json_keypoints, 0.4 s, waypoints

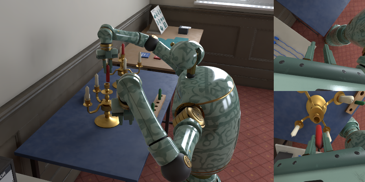R 564 -188 342, -9 15 -99, -87 -49 1, 20. L 335 352 383, 14 -41 -90, -94 -34 1, 26. Base. Camera 126 1275 985, 16 -88 -45, -98 -20 3
{"right": {"points": [574.8, -205.3, 460.7, 581.6, -178.1, 342.3, 546.9, -197.4, 342.5]}, "left": {"points": [317.7, 400.6, 490.9, 313.0, 344.1, 382.7, 356.2, 359.7, 382.5]}, "base": [0.0, 0.0, 0.000]}

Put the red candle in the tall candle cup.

{"right": {"points": [578.5, -207.3, 458.3, 582.7, -182.0, 339.9, 554.9, -197.4, 339.9]}, "left": {"points": [317.3, 400.4, 491.1, 312.6, 343.7, 383.0, 355.8, 359.3, 382.7]}, "base": [0.0, -0.1, 0.000]}
